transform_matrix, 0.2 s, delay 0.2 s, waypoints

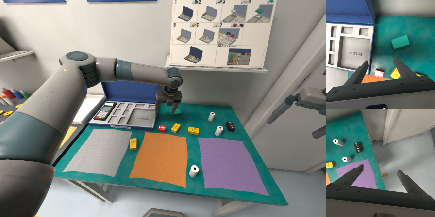R 479 -472 209, 15 -7 -99, -42 -91 0, 128. L 642 52 90, 20 16 -97, 27 -96 -11, 92. Base. Head 6 40. Camera 139 7 549, 76 8 -65, 11 -99 0
right matrix: 0.893 -0.423 0.151 0.479 -0.417 -0.906 -0.074 -0.472 0.168 0.003 -0.986 0.209; gripper: 0.128
left matrix: 0.942 0.270 0.198 0.642 0.241 -0.957 0.162 0.052 0.233 -0.105 -0.967 0.090; gripper: 0.092
base: 0.000 0.000 0.000
head: 0.106 0.699

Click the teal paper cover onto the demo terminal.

right matrix: 0.894 -0.421 0.155 0.479 -0.415 -0.907 -0.072 -0.472 0.171 0.000 -0.985 0.209
left matrix: 0.892 0.373 0.255 0.680 0.347 -0.927 0.139 -0.005 0.289 -0.035 -0.957 0.068
head: 0.105 0.697
